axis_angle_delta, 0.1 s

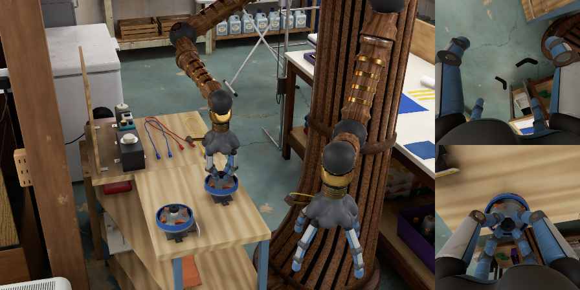R 529 -26 101, 0 0 -100, -97 -25 0, 29, tips 0 -23 180, 25 0 180, 0 25 180, -23 -1 180. L 586 542 178, 0 0 -100, 0 -100 0, 195, tips 0 110 179, 110 0 179, 0 -110 179, -110 0 179. Base. Camera 1429 1243 1089, -50 -72 -49, -82 58 -1

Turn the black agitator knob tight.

right position: 0.0 0.0 -0.1; rotation: 0.00 0.00 -1.00 13.0; gripper: 1.2; thumb: 0.0 1.3 -0.8; index: -2.3 0.0 -1.3; middle: 0.0 -2.1 -1.2; ring: 2.0 0.1 -1.2
left position: 0.0 0.0 0.0
base: 0.0 0.0 0.0
